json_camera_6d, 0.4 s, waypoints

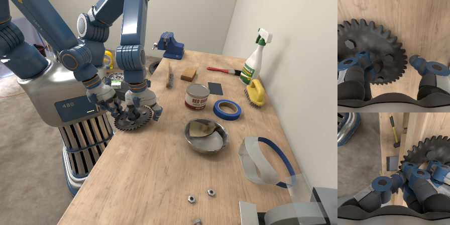R -225 -7 648, 31 77 55, 92 -12 -36, 0, tips 0 10 106, 13 23 124, -16 21 124. L -90 10 619, 9 78 62, 97 6 -22, 59, tips 0 42 116, 15 -41 118, -15 -40 118. Camera 447, 7 -76 -65
{"right": {"position": [-0.225, -0.007, 0.648], "rotation": [0.215, -0.627, 0.749, 0.925, -0.116, -0.363], "gripper": 0.000, "thumb": [0.000, 0.010, 0.106], "index": [0.013, 0.023, 0.124], "middle": [-0.016, 0.021, 0.124]}, "left": {"position": [-0.090, 0.010, 0.619], "rotation": [0.211, -0.624, 0.752, 0.973, 0.063, -0.220], "gripper": 0.059, "thumb": [0.000, 0.042, 0.116], "index": [0.015, -0.041, 0.118], "middle": [-0.015, -0.040, 0.118]}}

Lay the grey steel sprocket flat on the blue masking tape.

{"right": {"position": [-0.224, -0.004, 0.651], "rotation": [0.215, -0.623, 0.752, 0.930, -0.106, -0.353], "gripper": 0.000, "thumb": [0.000, 0.011, 0.105], "index": [0.012, 0.024, 0.123], "middle": [-0.016, 0.024, 0.124]}, "left": {"position": [-0.089, 0.012, 0.621], "rotation": [0.210, -0.626, 0.751, 0.975, 0.081, -0.206], "gripper": 0.046, "thumb": [0.000, 0.034, 0.116], "index": [0.015, -0.037, 0.118], "middle": [-0.015, -0.033, 0.118]}}
